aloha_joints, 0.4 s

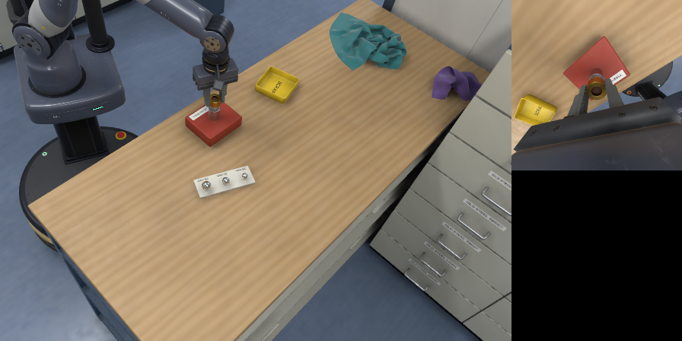R joints -52 38 77 0 65 -129, 362 392 962, 0 0 -100, 1 -100 0, 33. Torso joints 491. Camera 1183 64 1883, -50 30 -81, 39 92 10
[-0.910, 0.657, 1.341, 0.007, 1.141, -2.246, 0.30, 0.491]

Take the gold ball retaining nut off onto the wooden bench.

[-0.909, 0.649, 1.345, 0.010, 1.135, -2.934, 0.20, 0.491]
